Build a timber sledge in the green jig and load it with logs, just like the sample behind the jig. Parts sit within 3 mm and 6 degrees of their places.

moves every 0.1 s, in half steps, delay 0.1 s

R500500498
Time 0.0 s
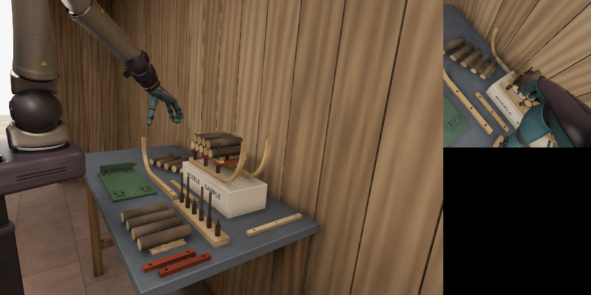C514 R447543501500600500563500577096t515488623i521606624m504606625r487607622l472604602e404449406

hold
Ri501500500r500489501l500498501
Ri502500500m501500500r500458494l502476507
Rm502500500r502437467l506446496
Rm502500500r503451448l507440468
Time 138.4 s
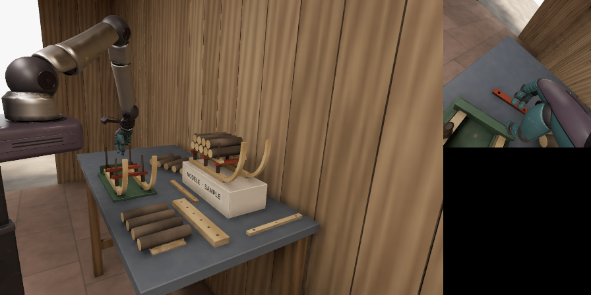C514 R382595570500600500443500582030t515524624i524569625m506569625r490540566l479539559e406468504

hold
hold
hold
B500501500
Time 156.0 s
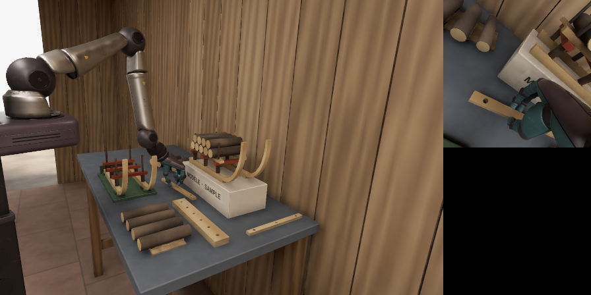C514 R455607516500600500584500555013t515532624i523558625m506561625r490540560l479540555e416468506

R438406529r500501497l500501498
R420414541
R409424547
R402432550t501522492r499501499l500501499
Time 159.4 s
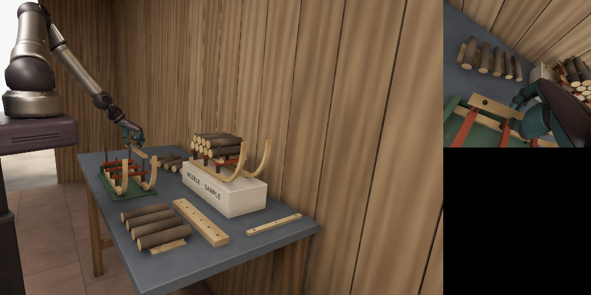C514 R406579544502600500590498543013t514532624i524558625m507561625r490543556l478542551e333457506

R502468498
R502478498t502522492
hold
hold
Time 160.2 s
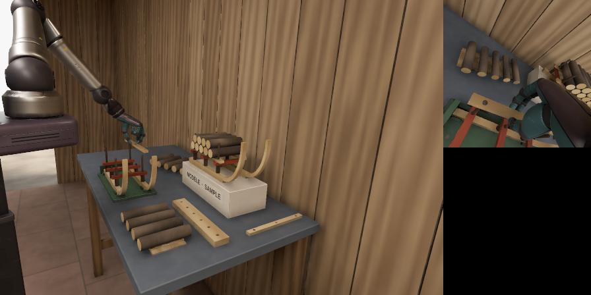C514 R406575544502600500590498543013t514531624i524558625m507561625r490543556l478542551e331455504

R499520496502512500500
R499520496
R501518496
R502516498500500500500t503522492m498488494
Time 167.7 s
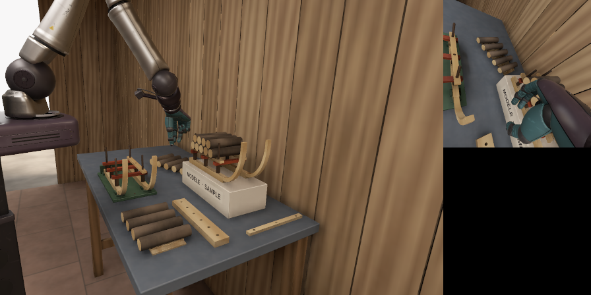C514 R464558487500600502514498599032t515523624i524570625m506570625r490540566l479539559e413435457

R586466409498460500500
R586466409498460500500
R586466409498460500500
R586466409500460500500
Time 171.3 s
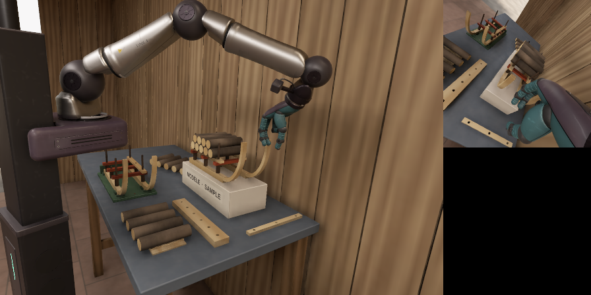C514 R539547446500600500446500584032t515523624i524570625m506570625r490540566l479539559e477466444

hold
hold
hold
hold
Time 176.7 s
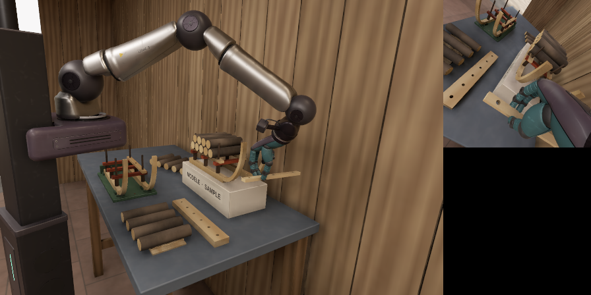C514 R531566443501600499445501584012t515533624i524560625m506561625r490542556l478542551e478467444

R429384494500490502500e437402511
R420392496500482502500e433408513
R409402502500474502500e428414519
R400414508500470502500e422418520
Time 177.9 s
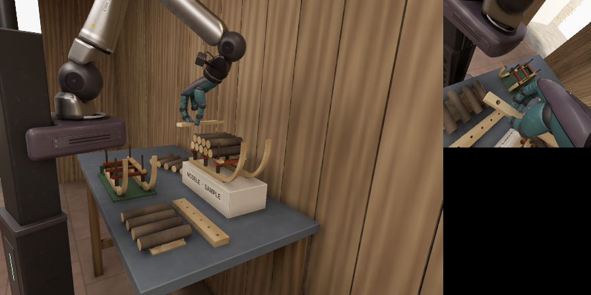C514 R475534453501600500412501547012t515533624i524560625m506561625r490543556l478542551e434427453

R377510559500464500500
R380510563500466500500
R383510567500466502500
R386510570500466502500
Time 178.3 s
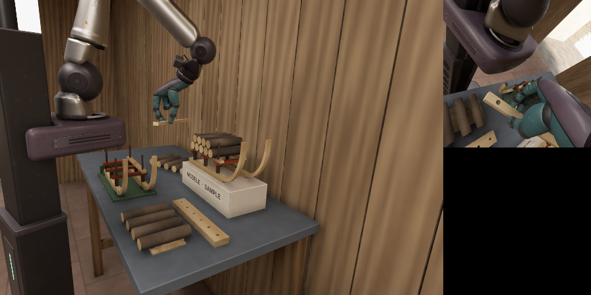C514 R454536465501600499404501526012t515533624i524560625m506561625r490543556l478542551e419423454

R389510576500468502500
R389510578502468502500
R392510579502468502500
R394510581502466502500
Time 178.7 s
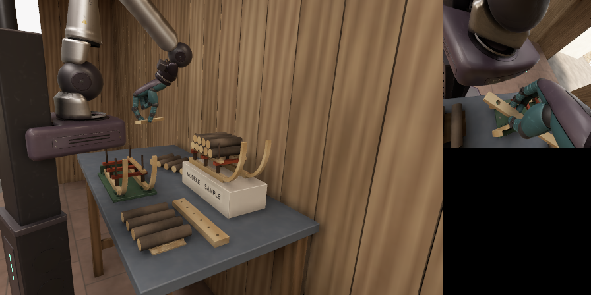C514 R434538479500600499400501506012t515533624i524560625m506561625r490543556l478542551e410422453

R394510583500466502500
R394510583500468502500
R394514583502468502500
R398520580502468502500
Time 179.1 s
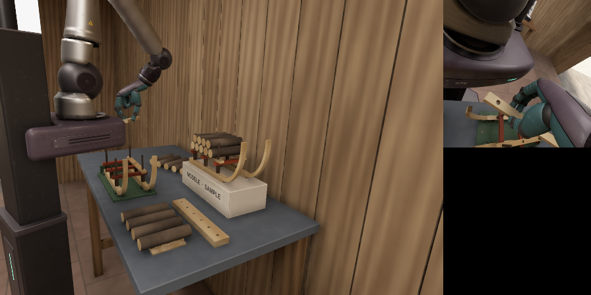C514 R415540494501600499401500485012t515533624i524560625m506561625r490543556l478542551e410422456

R405540574502468502500
R416562568502468502500e554528595
R432588557502468502500e565544619
R448606545502468502500e554558638
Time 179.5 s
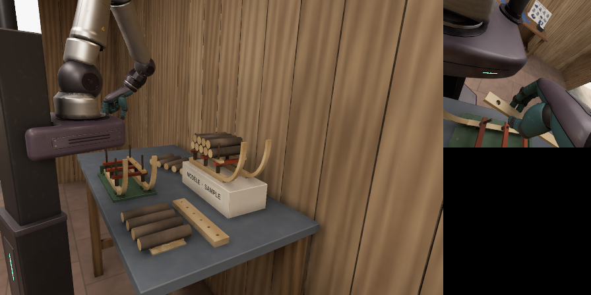C514 R399550506501600499406500465012t515533624i524560625m506561625r490543556l478542551e418426471

R466614531502468502500e527564642
R480610520502472502500e496566631
R489590508502478502500e480556604
R496566501502484500500e476542572
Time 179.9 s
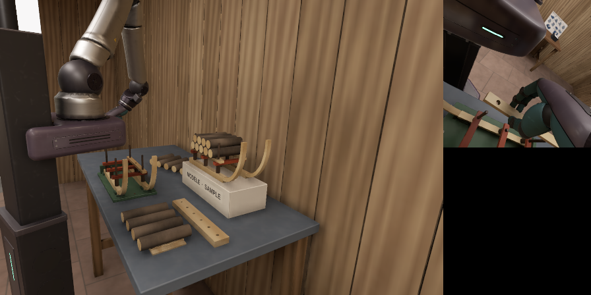C514 R394570511500600499414499449012t515533624i524560625m506561625r490543556l478542551e420437495

R502536498502490500500e484524540
hold
R502502498
hold
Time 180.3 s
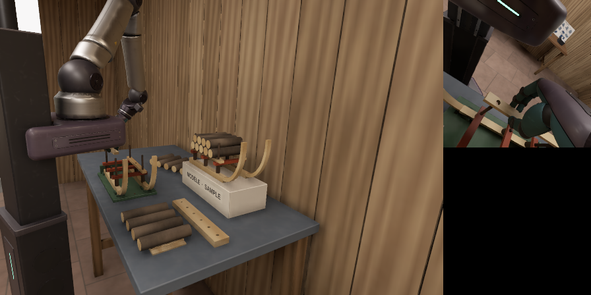C514 R395574511500600500416500446012t515533624i524560625m506561625r490543556l478542551e418440500

hold
hold
hold
R503498495
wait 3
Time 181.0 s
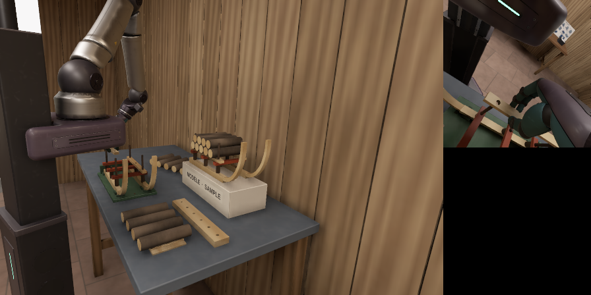C514 R395574511500600500416500446012t515533624i524560625m506561625r490543556l478542551e418440500

hold
R501508496500498502500
R503518495501498506500e504516518
R503522495e500518520
R502520498e494516520
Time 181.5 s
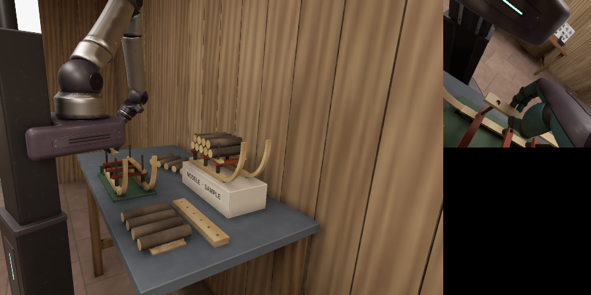C514 R395576511498600500417498445012t515533624i524560625m506561625r490543556l478542551e418442502

R502518498e489514518
R500516498e489512518
R502512498e493508514
hold
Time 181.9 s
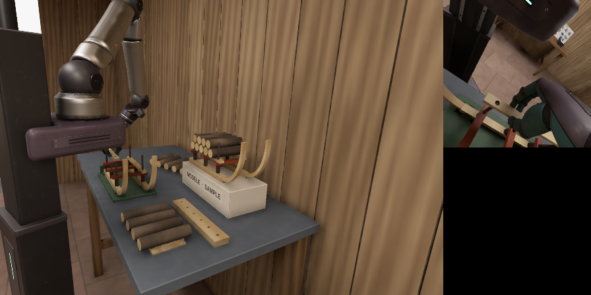C514 R395580511497600500417498445012t515533624i524560625m506561625r490543556l478542551e417445505

hold
hold
hold
R499488496
R499476496
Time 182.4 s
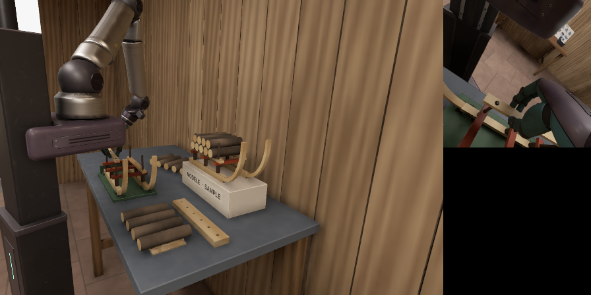C514 R395580511497600501417498445012t515533624i524560625m506561625r490543556l478542551e417444505

R499468496
R500468498
R500478498t504523491m499488495
hold
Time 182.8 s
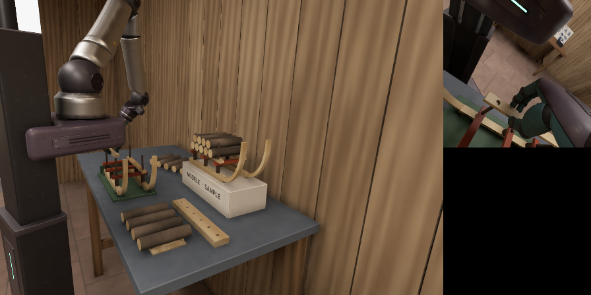C514 R395575511497600501417498445012t515533624i524560625m506561625r490543556l478542551e415441501

hold
hold
R502508498505498503500
R502516498509496504500
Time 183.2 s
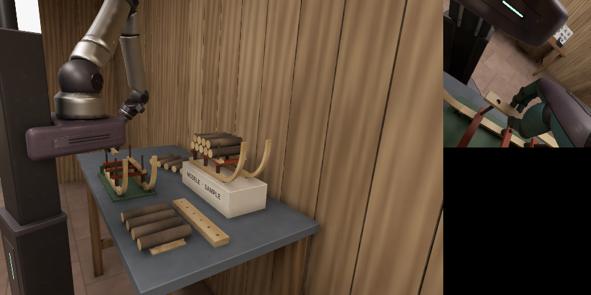C514 R395575511497600500417498445012t516533624i524560625m506560625r490543556l478542551e415441501

R502520498
R502520498505498503500
R499518496
R499516496
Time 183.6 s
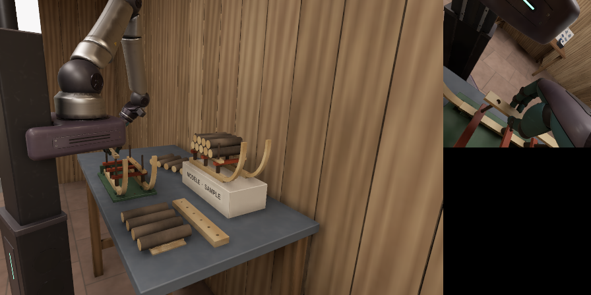C514 R395578511495600504418498443012t516533624i524560625m506560625r490543556l478542551e418443503

R500510498
hold
hold
hold
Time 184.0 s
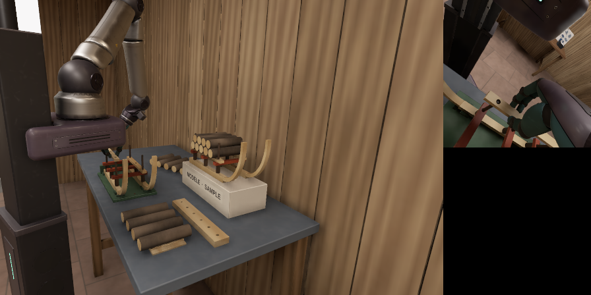C514 R395580511495600504418498443012t516533624i524560625m506560625r490543556l478542551e418444504

R501514496
R501530496t502524491m500489495
R502550498
R500562498
R500558498
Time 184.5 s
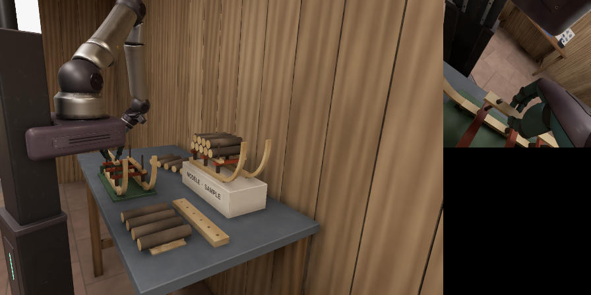C514 R395586511495600504418498443012t516533624i524560625m507560625r490543556l478542551e420451510

R499548496
R502536498e517534521
R501526496e515526515
R502516498
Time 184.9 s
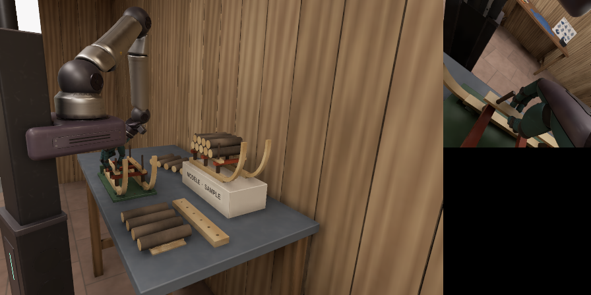C514 R395595511495600504418498443012t516533624i524560625m507560625r490543556l478542551e423458515

hold
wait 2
R500500498t501512496i499494498m499494497
R500498498t499500500i500499500m500499500
R500496498t500498500i500502500m500502500
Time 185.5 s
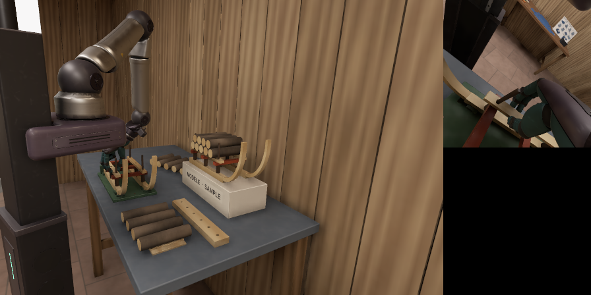C514 R395596511495600504418498443014t516532624i524561625m506561625r490543556l478542551e423458516

R500494498t500496500i500504500m500504500
R501484496t500491500i500510500m500511500r500499502l500499501
R501468496t500488500i500512500m500512500r501496503l501498505
R505442497500490498500t499492500r500499505l500499504e457448470
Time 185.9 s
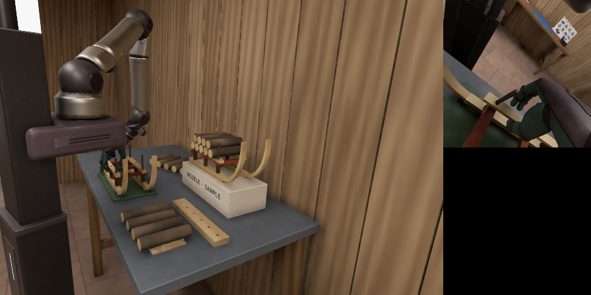C514 R395594511495600504418498443033t516523625i524570625m507571625r490541558l478540552e422456514

R512416500500480498500r500499503l501498504e438430453
R527398505500470498500r500501505l501499504e427422441
R542390508500464498500l501500504e432428434
R562390512501460496500r500501503e436438437
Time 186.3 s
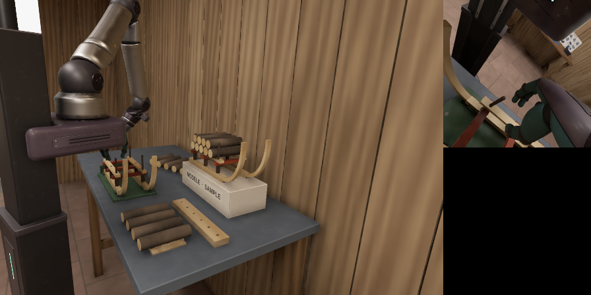C514 R399577512495600504428499431040t515519624i524575625m507575625r490541563l479539558e411443504

R577394515501458496500r500500502e444452446
R589402517501458496500l500500501e449466459
R598408519499458496500r500499501e452482473
R604416520499458496500r500499501e453492487
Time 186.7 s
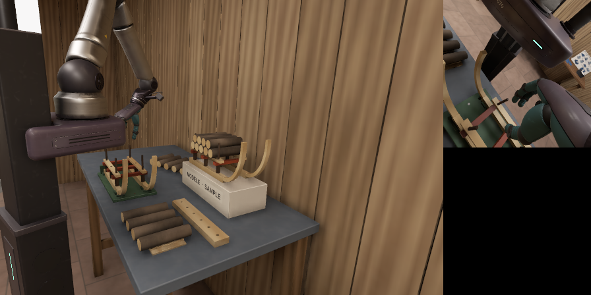C514 R414559515496600504448501415041t515519624i524575625m507575625r490541565l479539560e402435496

R608420521502458498500e445506503
R611426523502458498500e433520522
R613430524501456496500e426536537
R615432524501456496500e430548549
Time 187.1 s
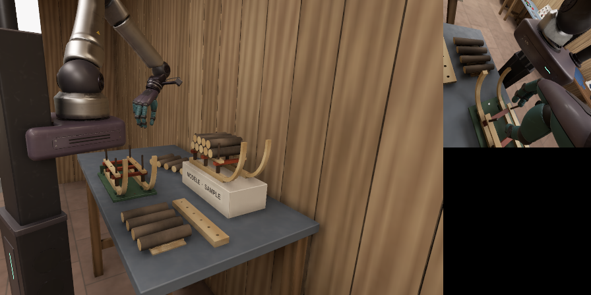C514 R433546519496600504471503404041t515519624i524575625m507575625r490540566l479539560e391438498

R619434523501456496500e446554554
R621436522504456497500e466556556
R621440522504456497500e485554556
R621440522504458497500e502552553
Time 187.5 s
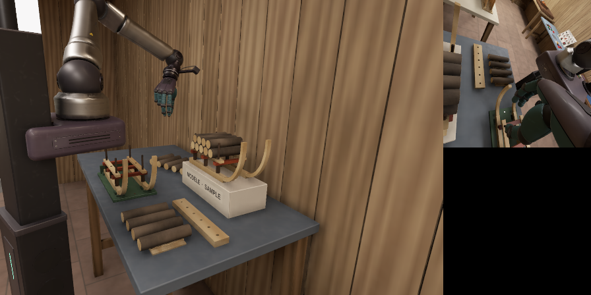C514 R454534524496600505498505400041t515519624i524575625m507575625r490540566l479539560e385447507

R621442522503458495500e515552552
R621440522503458495500e524554550
R621440522504458497500e533556551
R619440523504458497500e544556548
